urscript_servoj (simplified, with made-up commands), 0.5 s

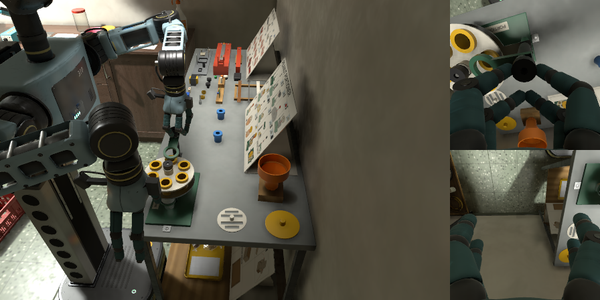R joints -15 106 30 106 -71 99 114, 404 -401 1147, 0 0 -100, 0 100 0, 112, tips 19 -66 131, 19 66 131, -19 66 131, -19 -66 131. L joints 103 21 -92 104 -77 89 157, 401 9 1070, 0 -1 -100, 26 97 -1, 23, tips 19 19 131, 19 -20 131, -19 -6 127, -19 7 127. Torso joints 740. Base. Camera 588 -749 1631, -5 77 -64, 100 6 0
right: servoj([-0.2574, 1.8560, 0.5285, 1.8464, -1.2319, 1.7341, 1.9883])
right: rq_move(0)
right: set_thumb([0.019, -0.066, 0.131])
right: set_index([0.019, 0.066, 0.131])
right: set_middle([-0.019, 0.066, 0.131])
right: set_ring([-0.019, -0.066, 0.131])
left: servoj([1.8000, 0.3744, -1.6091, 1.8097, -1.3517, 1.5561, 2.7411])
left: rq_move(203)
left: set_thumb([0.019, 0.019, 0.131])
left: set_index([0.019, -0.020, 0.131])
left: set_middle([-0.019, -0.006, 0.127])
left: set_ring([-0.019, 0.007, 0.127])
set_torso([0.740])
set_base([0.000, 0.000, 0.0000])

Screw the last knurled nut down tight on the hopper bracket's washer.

right: servoj([-0.2563, 1.8559, 0.5288, 1.8482, -1.2318, 1.7348, 1.9900])
left: servoj([1.7915, 0.3679, -1.6039, 1.8071, -1.3567, 1.5603, 2.6331])
left: rq_move(236)
left: set_thumb([0.018, 0.007, 0.127])
left: set_index([0.019, 0.001, 0.123])
left: set_middle([-0.019, 0.000, 0.124])
left: set_ring([-0.019, 0.001, 0.124])
set_base([0.000, 0.000, 0.0002])
